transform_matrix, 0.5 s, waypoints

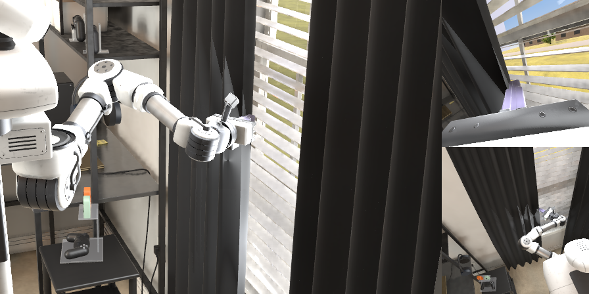R 748 47 1248, 81 58 -1, 58 -81 1, 0. Camera 21 -1335 1742, 40 85 -34, 91 -41 4
matrix: 0.005 0.581 0.814 0.748 0.010 -0.814 0.581 0.047 1.000 0.005 -0.010 1.248; gripper: 0.000

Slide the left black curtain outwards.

matrix: 0.008 0.583 0.813 0.750 0.012 -0.813 0.583 0.164 1.000 0.005 -0.013 1.247
